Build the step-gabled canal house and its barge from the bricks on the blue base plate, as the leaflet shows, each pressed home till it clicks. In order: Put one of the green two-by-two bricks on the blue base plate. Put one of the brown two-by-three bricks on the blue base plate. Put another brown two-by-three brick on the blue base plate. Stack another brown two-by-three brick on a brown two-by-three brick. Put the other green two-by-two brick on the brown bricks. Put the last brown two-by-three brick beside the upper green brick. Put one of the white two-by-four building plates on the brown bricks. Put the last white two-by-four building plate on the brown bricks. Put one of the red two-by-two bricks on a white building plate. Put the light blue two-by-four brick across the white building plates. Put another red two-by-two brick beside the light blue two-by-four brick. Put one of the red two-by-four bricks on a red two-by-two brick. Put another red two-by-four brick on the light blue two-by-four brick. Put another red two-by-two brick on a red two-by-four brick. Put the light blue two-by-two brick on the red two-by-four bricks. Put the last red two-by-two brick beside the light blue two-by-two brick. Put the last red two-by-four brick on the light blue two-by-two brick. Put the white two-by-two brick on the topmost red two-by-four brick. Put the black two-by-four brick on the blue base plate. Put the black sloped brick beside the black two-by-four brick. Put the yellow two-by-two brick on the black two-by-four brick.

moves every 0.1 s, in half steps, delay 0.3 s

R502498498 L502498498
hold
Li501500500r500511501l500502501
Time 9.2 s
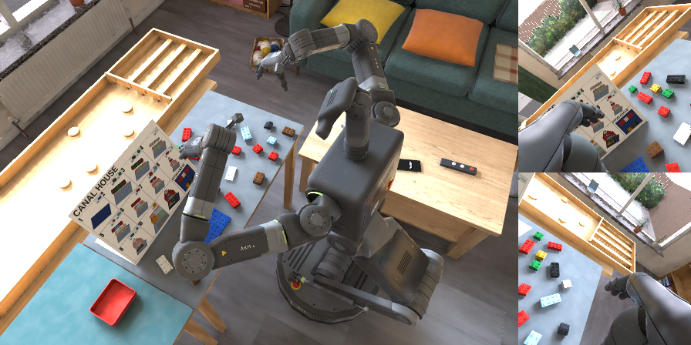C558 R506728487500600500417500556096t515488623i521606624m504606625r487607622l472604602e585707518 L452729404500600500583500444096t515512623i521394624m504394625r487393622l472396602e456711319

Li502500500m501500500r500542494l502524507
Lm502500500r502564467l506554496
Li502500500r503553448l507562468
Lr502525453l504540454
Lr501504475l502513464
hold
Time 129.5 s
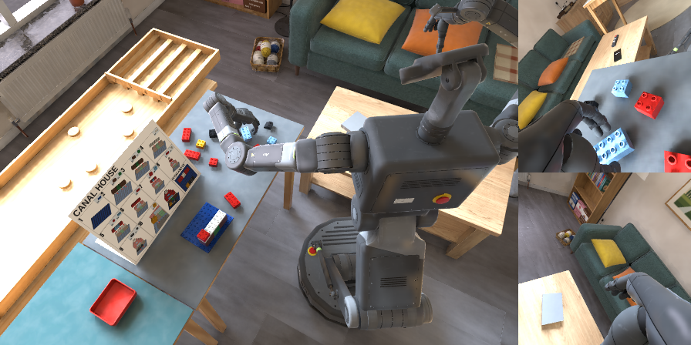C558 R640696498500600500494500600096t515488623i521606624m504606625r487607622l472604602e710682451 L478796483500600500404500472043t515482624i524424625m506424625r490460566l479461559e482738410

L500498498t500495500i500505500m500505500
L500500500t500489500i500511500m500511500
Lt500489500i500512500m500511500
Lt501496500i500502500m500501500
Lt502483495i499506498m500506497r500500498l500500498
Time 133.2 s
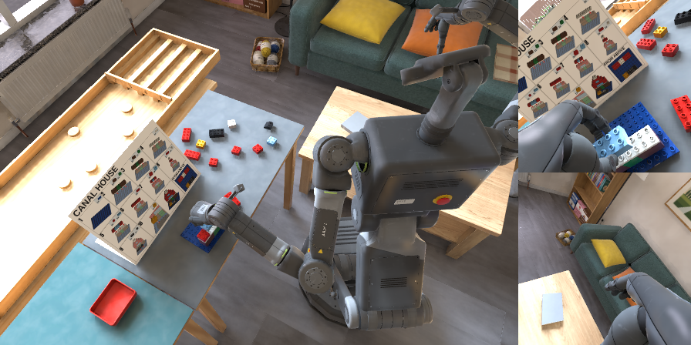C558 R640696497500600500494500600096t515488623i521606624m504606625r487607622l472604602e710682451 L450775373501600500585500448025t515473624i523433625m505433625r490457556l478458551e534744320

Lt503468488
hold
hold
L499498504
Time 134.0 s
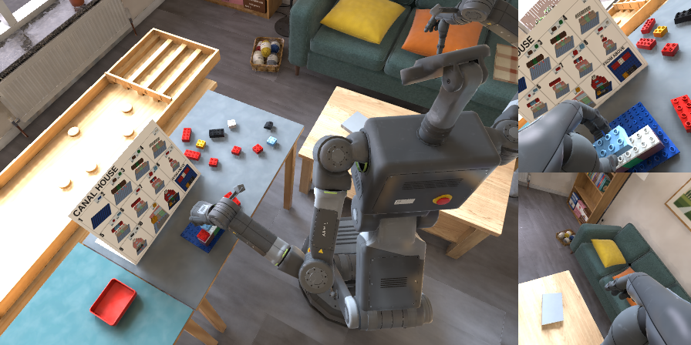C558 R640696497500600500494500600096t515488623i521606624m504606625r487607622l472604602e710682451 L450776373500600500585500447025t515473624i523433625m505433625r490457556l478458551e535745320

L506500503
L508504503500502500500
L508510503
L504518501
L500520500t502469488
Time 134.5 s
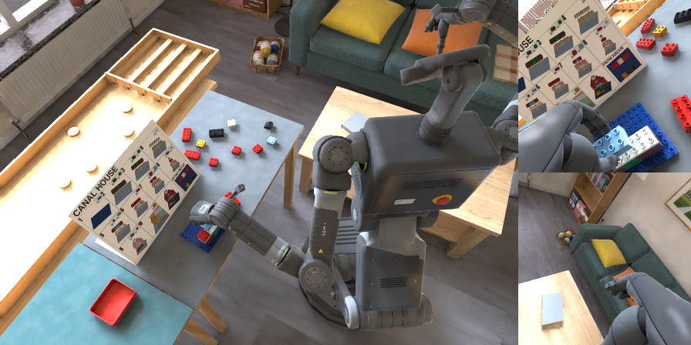C558 R640696497500600500494500600096t515488623i521606624m504606625r487607622l472604602e710682451 L451776374500600500585500447025t515473624i523433625m505433625r490457556l478458551e535745320

L498518500
L498514500
L500510500
L502508502
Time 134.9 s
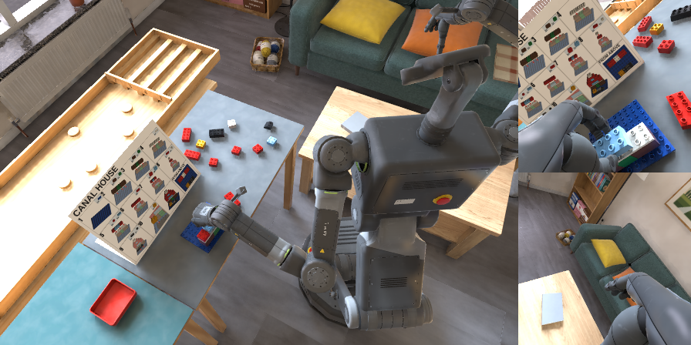C558 R640696497500600500494500600096t515488623i521606624m504606625r487607622l472604602e710682451 L451780374500600500585500447025t514473624i523433625m505433625r490457556l478458551e537746321

L502506502
L502504502
hold
hold
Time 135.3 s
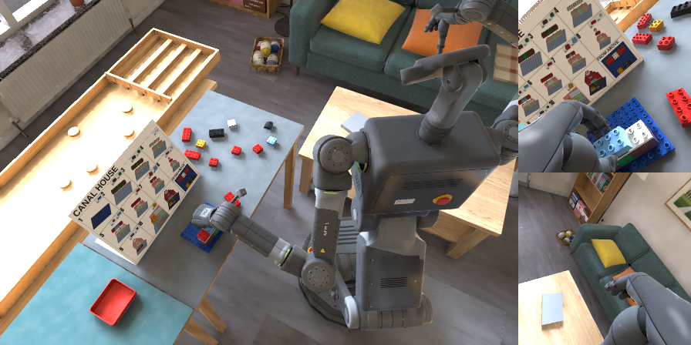C558 R640696497500600500494500600096t515488623i521606624m504606625r487607622l472604602e710682451 L451782373500600500585500447025t514473624i523433625m505433625r490457556l478458551e537747322

L500510502e503508507
L500518502e507510509
L502526502e507510509
L502534502t504468487e509510509
L500532500
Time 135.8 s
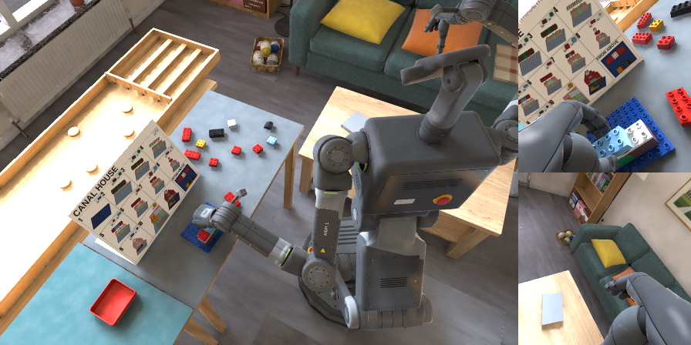C558 R640696497500600500494500600096t515488623i521606624m504606625r487607622l472604602e710682451 L451783373499600500585501447025t514473624i523433625m505433625r490457556l478458551e538748322

Lt505465486i498517495m500516494
L500518500t506461483i498519494m500518493
L500508500t506460482i498520493m500519492
L500508500
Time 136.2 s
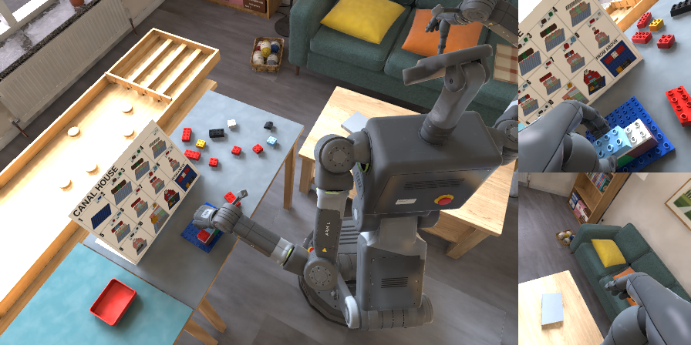C558 R641696497499600500494500600096t515488623i521606624m504606625r487607622l472604602e710682451 L451784374498600500585502447025t514474624i523433625m505433624r490457556l478458551e538749323

Lm500518492
Lt506461483i498519494m500517493
Lt505463484i498518494
L502508502t504471490i498514496m500513495
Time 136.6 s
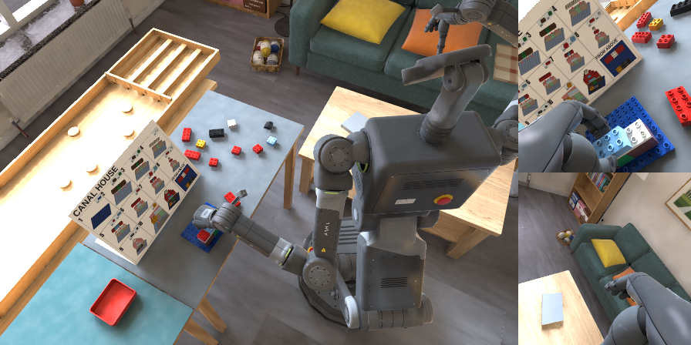C558 R640696497500600500494500600096t515488623i521606624m504606625r487607622l472604602e710682452 L451784374499600500585501447025t514474624i523433625m505433624r490457556l478458551e538748323

L502504502t501490498i499505499m500505499
L502500502t500501500i500499500m499500500
Lt500501500m500499500
L500498500t500501500i500498500m500498500
L502478502t500501500i500498500m500498500
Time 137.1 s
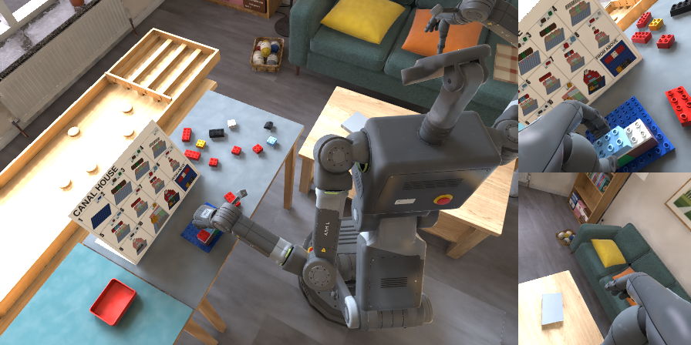C558 R640696497500600500494500600096t515488623i521606624m504606625r487607622l472604602e710682451 L451784374499600500585501447026t514474624i523433625m506433624r490457556l478458551e538748323

L504458511t500506500i500494500m500494500r500501501l500501501
L518458545500504500500t501508500i500493500m500492500r500501502l500500503
L533472580500506500500t501506500i500495500m501495500r500502506l500501504
L543488605500508500500t501502500r500501504l501502506
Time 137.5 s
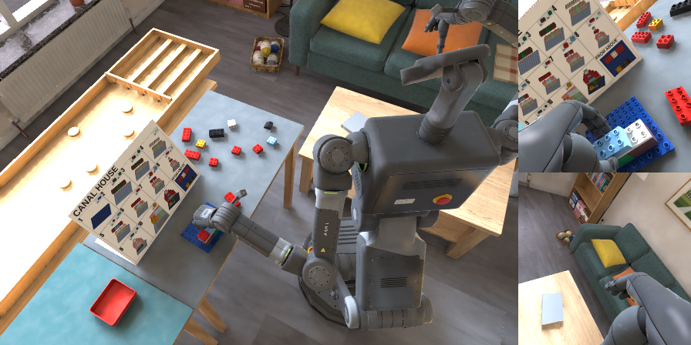C558 R640696497500600500494500600096t515488623i521606624m504606625r487607622l472604602e710682451 L451783373500600500585500447031t514476624i523431625m505430625r490457556l478458551e538748322

L548494616500510500500r500502506
L551498621500512500500r500501505l500501502
L549498618500512500500l500500502
L549500618500512498500
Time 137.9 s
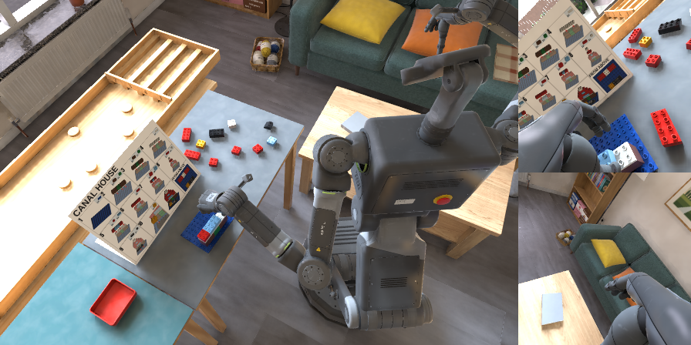C558 R640696497500600500494500600096t515488623i521606624m504606625r487607622l472604602e710682451 L457777387500600500583500444044t515483624i523424625m506424625r490459560l478459555e534750325

L551498621500512498500r500500501
L551498621500512500500
L551498621500512500500l501501501
L551498621500512500500
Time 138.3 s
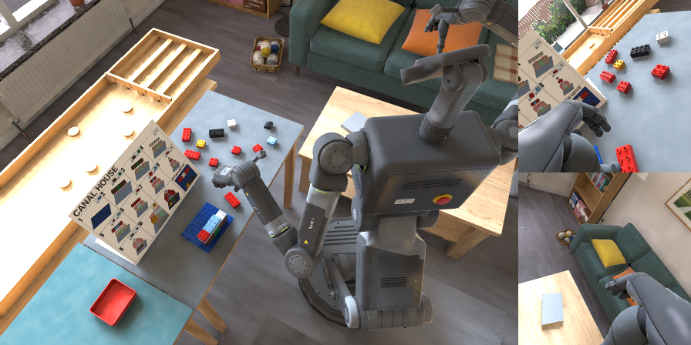C558 R640696497500600500494500600096t515488623i521606624m504606625r487607622l472604602e710682451 L467777411500600500578500437043t515483624i523424625m506424625r490460565l478460559e526757335

L549498620500510500500
L549498618500510500500
L548502614500510500500
L543522595500508500500
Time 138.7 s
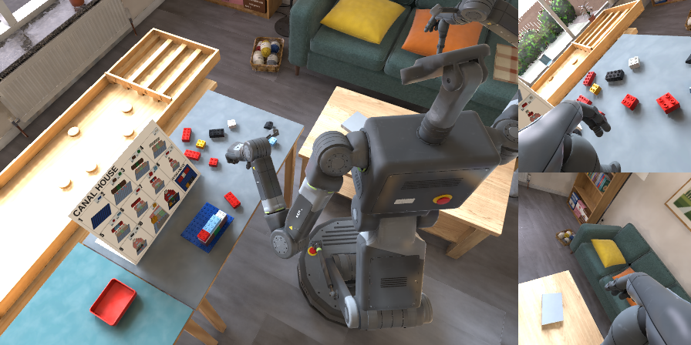C558 R640696497500600500494500600096t515488623i521606624m504606625r487607622l472604602e710682451 L478777436500600500572500431043t515483624i523424625m506424625r490460566l479461560e517763352

L532542571502506500500
L519556537
L506554513
L500534498
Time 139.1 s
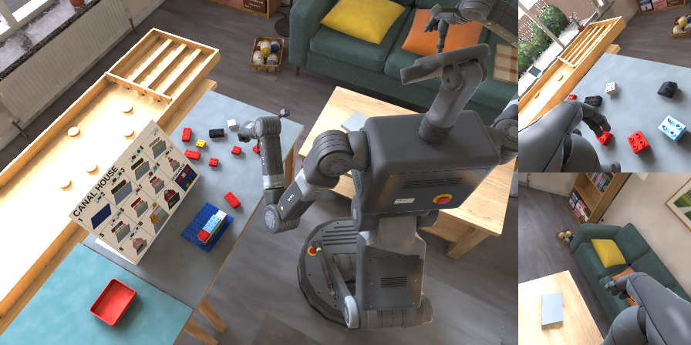C558 R640696498500600500494500600096t515488623i521606624m504606625r487607622l472604602e710682451 L488778459500600499568500426043t515483624i523424625m506424625r490460566l479461560e512767373

hold
hold
hold
L500500500
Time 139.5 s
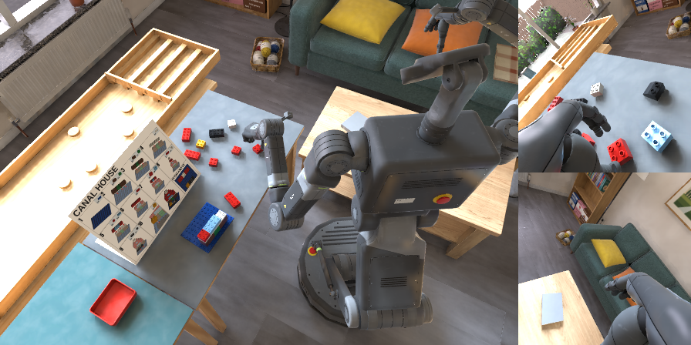C558 R640696498500600500494500600096t515488623i521606624m504606625r487607622l472604602e710682451 L490788464500600500567500425043t515483624i523424625m506424625r490460566l479461560e516769373

hold
L500506500
L500516500
L500524500500498500500
L500528500
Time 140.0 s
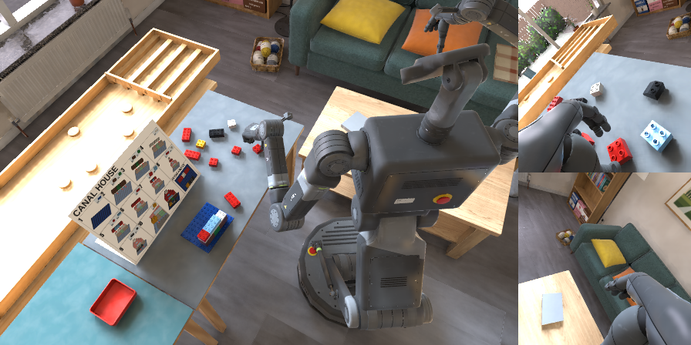C558 R640696498500600500494500600096t515488623i521606624m504606625r487607622l472604602e710682451 L490789464500600500567500425043t515483624i523424625m506424625r490460566l479461560e516769373

L500526500
L500520500
L500510500
L500504500
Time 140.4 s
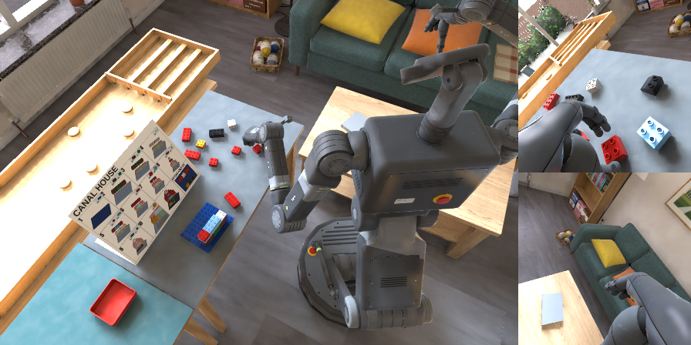C558 R640696498500600500494500600096t515488623i521606624m504606625r487607622l472604602e710682451 L490794464500600500567500426043t515483624i523424625m506424625r490460566l479461560e518769372

hold
hold
hold
hold
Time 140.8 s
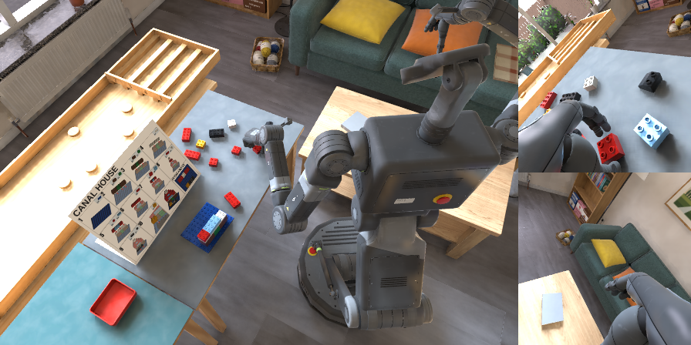C558 R640696498500600500494500600096t515488623i521606624m504606625r487607622l472604602e710682451 L490796464500600500567500426043t515483624i523424625m506424625r490460566l479461560e519769371

L500498498
hold
L500498498
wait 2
L500502500t500495500i500505500m500505500
Lt500489500i500510500m500510500
Lt500489500i500511500m500511500
Lt500497500i500501500m500501500
Lt502485496i499506498m500505498r500500498l500499498
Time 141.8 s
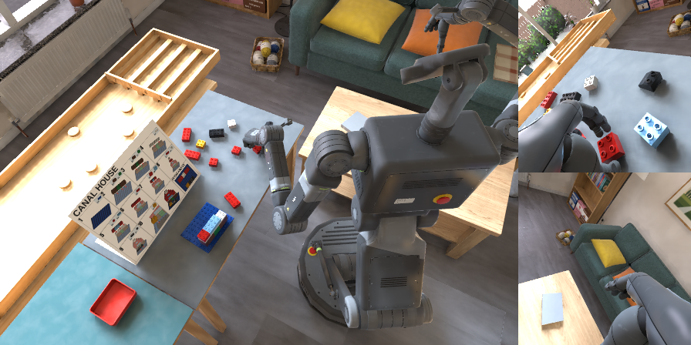C558 R640696498500600500494500600096t515488623i521606624m504606625r487607622l472604602e710682451 L490796464500600500567500426039t515480624i523427625m506427625r490460566l479461560e519769370

L500496498t504469488i498513495m499512494r500500497l500500497
L497480493t505461482i498520493m499519492l501500497
L494458487t504463483r500500497l501500497
L487440468500498500500t504463484i498522493m500520492r500500497
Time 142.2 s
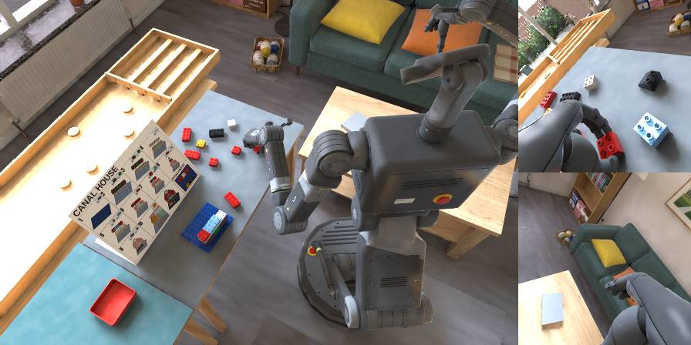C558 R640696498500600500494500600096t515488623i521606624m504606625r487607622l472604602e710682451 L490796463500600500567500426027t515474624i523432625m506431625r490460565l479461559e519769370

L478436444498494498500l500500498
L467440418498492498500t504463483r500500497l500500498
L460450403500490500500t504463483i498520493l500500498
L457462393500490500500t503465485i498519494m498518493r500499497l500499498
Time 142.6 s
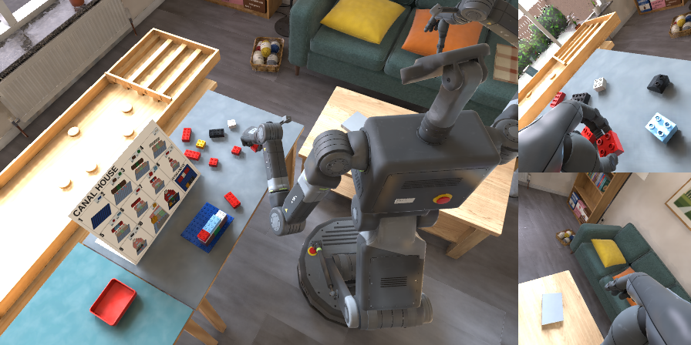C558 R640696498500600500494500600096t515488623i521606624m504606625r487607622l472604602e710682451 L488787459500600500568501427025t515472624i523432625m507432624r491460561l479461555e517768369

L457472391500488500500t503467486i498518494m498517493l500499498
L456478388498488500500t503468487
L455484390498488500500t504469488i497517495m499516494r499499499l500499499
L453488390500488500500t504470488r499499499l500499499
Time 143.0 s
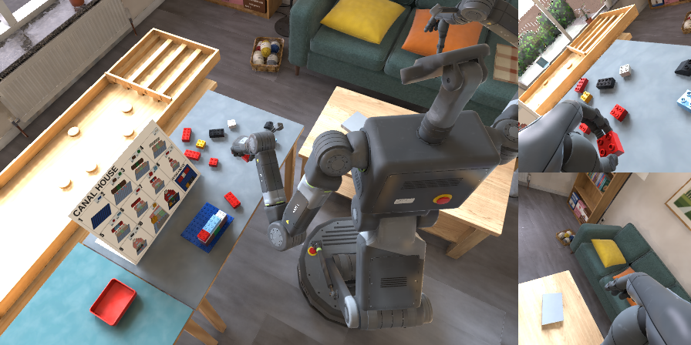C558 R640696498500600500494500600096t515488623i521606624m504606625r487607622l472604602e710682451 L480778439500600501573500432025t515472624i524432625m507432625r491460558l479460553e516764356

L454490388500488500500i498516495
L454494388498488500500r500499499l500499499
L455496390498488502500t503471489m500515494
L458498397498490502500
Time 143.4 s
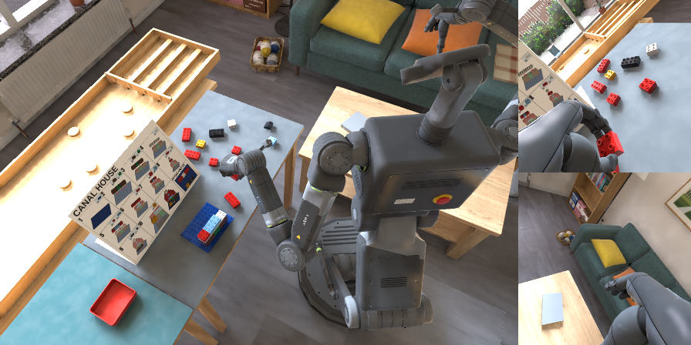C558 R640696497500600500494500600096t515488623i521606624m504606625r487607622l472604602e710682451 L470775416500600501579500438025t515473624i523432625m506432625r490458557l478459552e523758339

L463498408500492500500
L468498427500492500500
L476500444
L488506472
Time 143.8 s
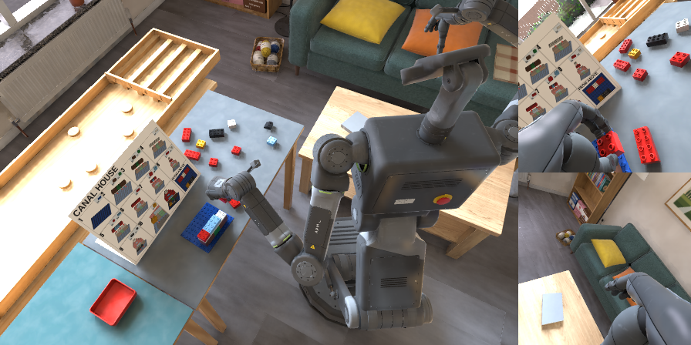C558 R640696497500600500494500600096t515488623i521606624m504606625r487607622l472604602e710682451 L461774393500600500583500444026t515473624i524432625m506432625r490458556l478458551e531751327

L497512492
L501510504
hold
hold
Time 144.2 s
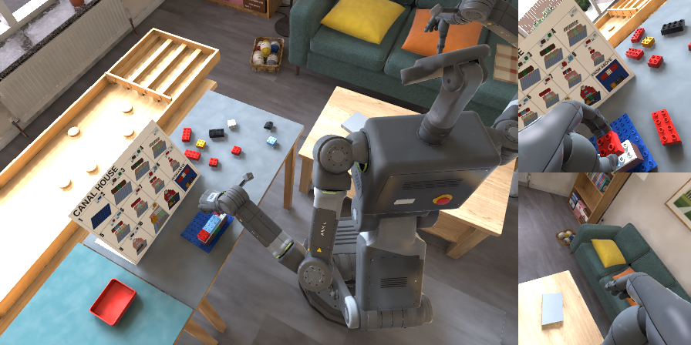C558 R640696497500600500494500600096t515488623i521606624m504606625r487607622l472604602e710682451 L457775383500600500585500447026t515473624i524432625m506432625r490458556l478458551e535747322

hold
L504500501500498502500
L506502501
L506510503
L504518503
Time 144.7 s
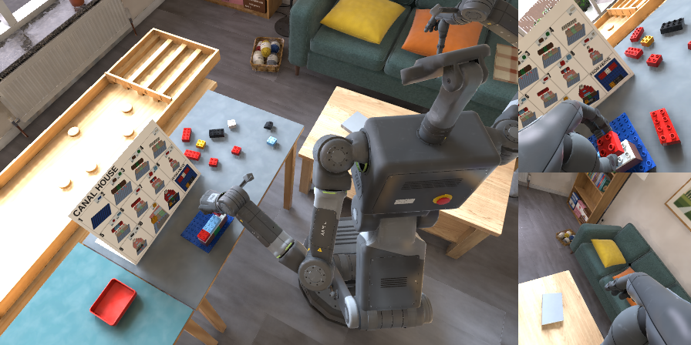C558 R640696497500600500494500600096t515488623i521606624m504606625r487607622l472604602e710682451 L457776383500600500585500447026t515473624i524432625m506432625r490458556l478458551e535748323

L502520500
L500518500
L498514500
L500510502
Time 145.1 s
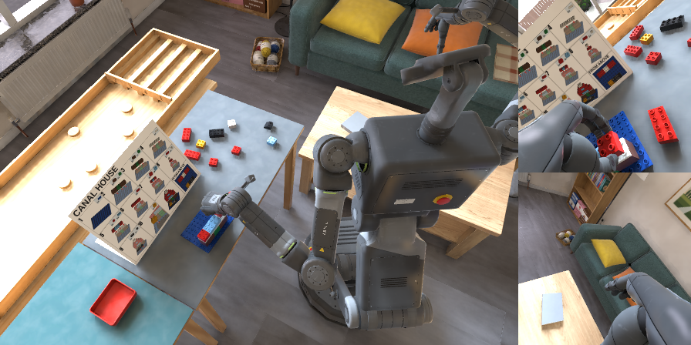C558 R640696497500600500494500600096t515488623i521606624m504606625r487607622l472604602e710682451 L458779383499600500585501447026t515473624i524432625m506432625r490458556l478458551e538749323

L500508502
L500508502
hold
hold
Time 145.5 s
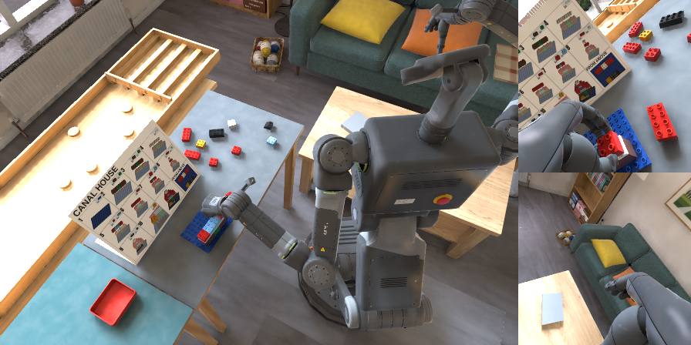C558 R640696497500600500494500600096t515488623i521606624m504606625r487607622l472604602e710682451 L458782383499600500585501447026t515473624i524432625m506432625r490458556l478458551e539749324

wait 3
L502500502
hold
hold
L500508502
L500514502
L500518502
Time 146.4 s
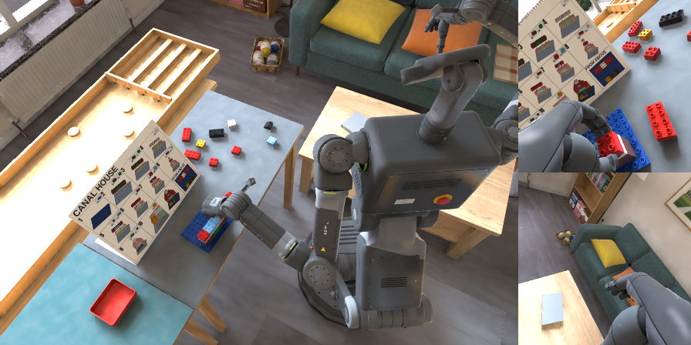C558 R640696497500600500494500600096t515488623i521606624m504606625r487607622l472604602e710682451 L458783383499600500585501447025t515473624i524432625m506432625r490458556l478458551e539750324

L500520502t503469488i497517495m499516494r500499500
L500518500t504468487
Lt504466486i497518494m499517493
L498510500t505464485
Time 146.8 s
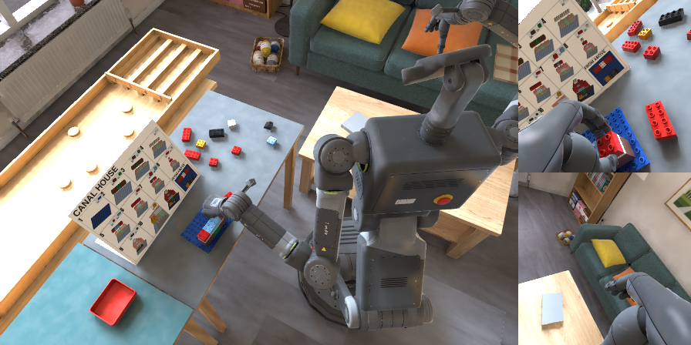C558 R640696497500600500494500600096t515488623i521606624m504606625r487607622l472604602e710682451 L458784383498600500585502447025t515473624i524433625m506433624r490458556l478458551e540750325

L498506500t505463484i498519494m499518493
L498504500
hold
hold
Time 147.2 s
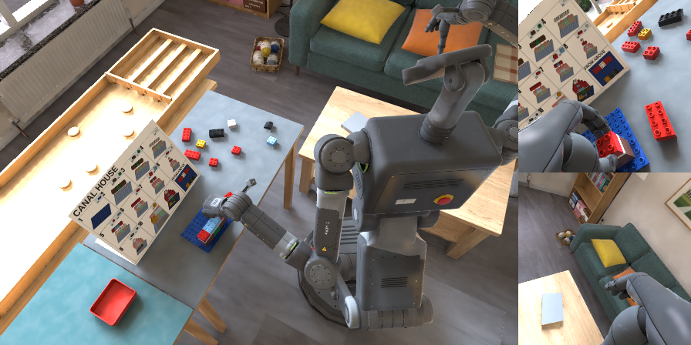C558 R641696497500600500494500600096t515488623i521606624m504606625r487607622l472604602e710682451 L458784383499600500585501447025t514473624i523433625m506432624r490457556l478458551e540750325

L498504500t503472490i499514496m500513495
L498502500t501490498i500505499m500505499
Lt500501500i500499500m500499500
L498498500t500501500
L500480502t500501500i500498500m500498500
L497454506t500502500i500498500m500498500
L493426517500498500500t500506500i500494500m500494500r500501501l500501501
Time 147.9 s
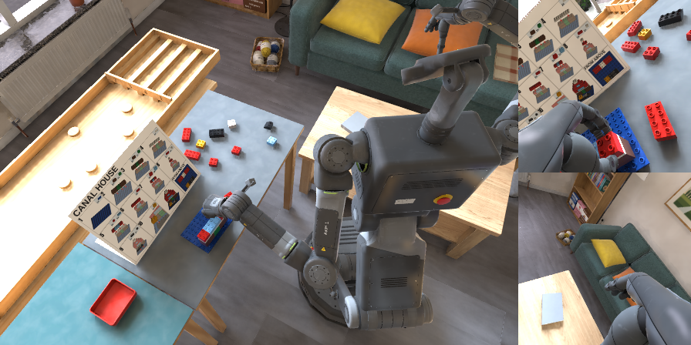C558 R640696497500600500494500600096t515488623i521606624m504606625r487607622l472604602e710682451 L458784383499600500585501447027t514474624i523432625m506432625r490457556l478458551e539750324

L487406531500496500500t500507500i500494500m500494500r500500503
L478402551500492498500i500496500r500501504l501502505
L468408570502490498500m501499500r500501503l500501504
L459422589504488499500t501501500r500503504l501501506
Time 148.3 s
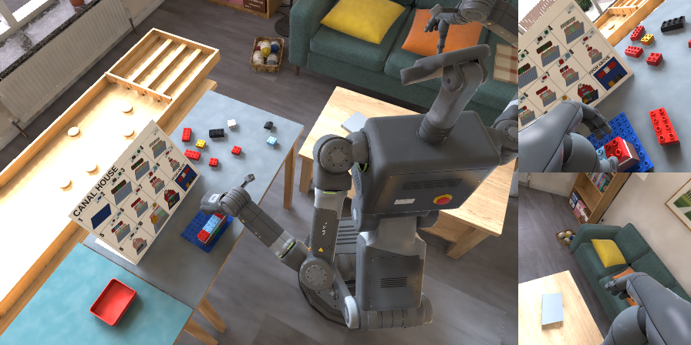C558 R640696497500600500494500600096t515488623i521606624m504606625r487607622l472604602e710682451 L457778384499600500585501447031t514476624i523430625m506429625r490457556l478458551e535748323

L455438601505486497500r500502504
L452454608505484497500l501501504
L451466612504484499500r500500502l500500502
L451478614504482499500r500500502l500500501
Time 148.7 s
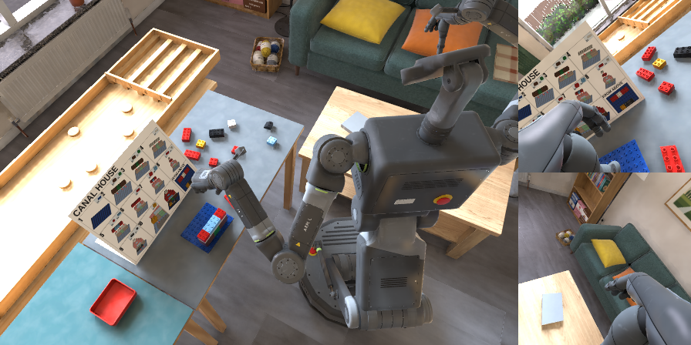C558 R640696497500600500494500600096t515488623i521606624m504606625r487607622l472604602e710682451 L451757397500600502589501453043t514482624i523425625m506424625r490459561l478460556e513745329

L451486614506482499500
L451492614506482499500r500500502e425460584
L451498614506482499500e434454581
L451504616506482499500e442450582
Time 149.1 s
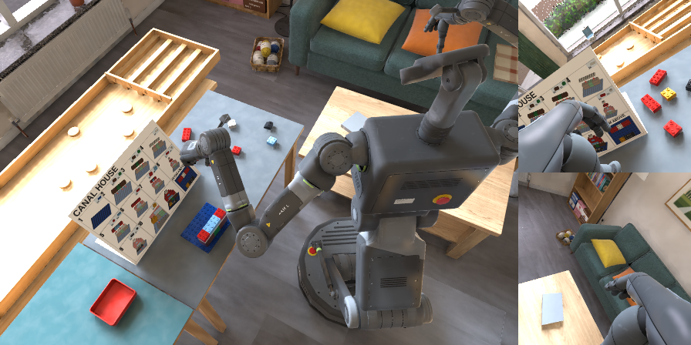C558 R640696497500600500494500600096t515488623i521606624m504606625r487607622l472604602e710682451 L441750420502600505593500464043t515482624i523425625m507425625r490460564l479461559e490741346

L453512612508482499500e450448582
L456520607508484499500
L461528599506484501500
L463536590506486501500
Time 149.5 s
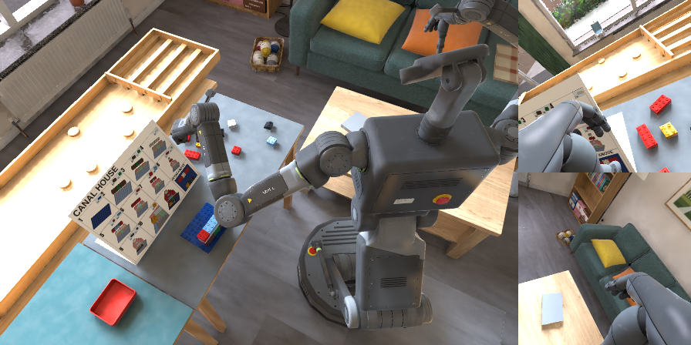C558 R640696498500600500494500600096t515488623i521606624m504606625r487607622l472604602e710682451 L430750444503600509597499477043t515482624i523425625m507425625r490460566l479461559e476732364

L464544580506488501500
L467556574506490499500
L474574571506492501500
L480594568506494501500
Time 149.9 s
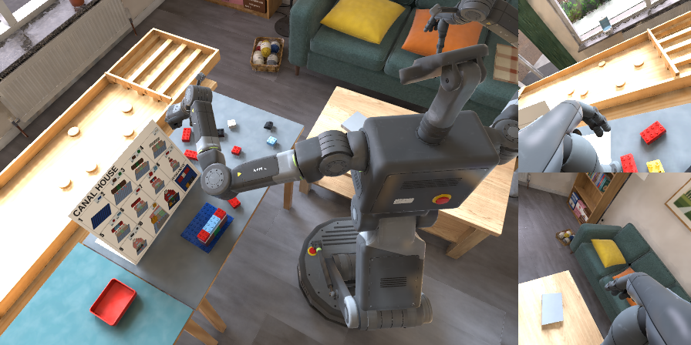C558 R640696498500600500494500600096t515488623i521606624m504606625r487607622l472604602e710682451 L421755465502599513599500489043t515483624i523425625m507425625r490460566l479461559e468720380

L488604553504496501500
L495602538
L503586521502500502500
L507562509
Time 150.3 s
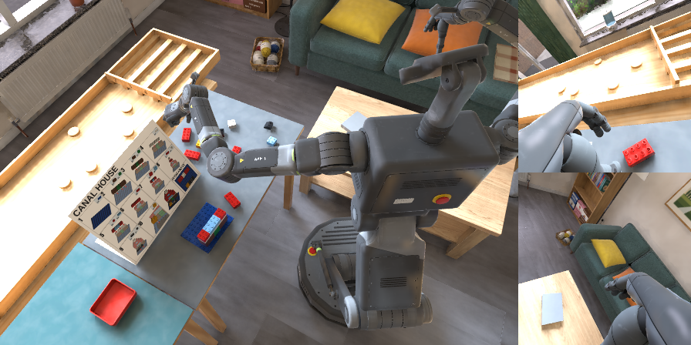C558 R640696498500600500494500600096t515488623i521606624m504606625r487607622l472604602e710682451 L415767477501599515600500495043t515483624i523425625m507425625r490460566l479461559e472726397

L508536503
hold
hold
hold
